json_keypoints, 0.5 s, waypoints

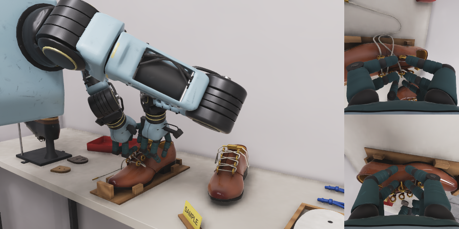R 443 -87 101, 27 25 -93, -96 -5 -29, 13, tips 19 -14 131, 19 15 131, -19 14 131, -19 -14 131. L 419 -13 121, 65 18 -74, 74 5 67, 12, tips 19 14 109, 19 -14 109, -19 -14 109, -19 14 109. Base. Camera -231 -683 396, 77 61 -18, 62 -79 -2
{"right": {"points": [410.6, -116.6, 212.4, 458.4, -85.9, 105.4, 426.8, -87.5, 95.9], "thumb": [18.6, -14.5, 131.0], "index": [18.6, 14.7, 131.3], "middle": [-18.6, 14.1, 130.9], "ring": [-18.6, -14.2, 130.9]}, "left": {"points": [341.1, -34.5, 209.4, 431.1, -12.3, 131.7, 407.6, -13.7, 110.5], "thumb": [18.6, 14.0, 109.2], "index": [18.6, -13.9, 109.1], "middle": [-18.6, -14.3, 109.0], "ring": [-18.6, 14.4, 108.9]}, "base": [0.0, 0.0, 0.000]}

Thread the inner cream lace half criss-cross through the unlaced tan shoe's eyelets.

{"right": {"points": [410.0, -115.9, 212.6, 452.1, -85.5, 103.9, 432.4, -86.5, 97.9], "thumb": [18.6, -7.3, 131.0], "index": [18.6, 7.3, 131.3], "middle": [-18.6, 7.7, 131.0], "ring": [-18.6, -7.7, 130.9]}, "left": {"points": [340.9, -34.7, 209.4, 430.9, -12.4, 131.7, 407.5, -13.9, 110.5], "thumb": [18.6, 14.1, 109.3], "index": [18.6, -13.3, 108.6], "middle": [-18.6, -14.8, 108.8], "ring": [-18.6, 14.4, 108.8]}}
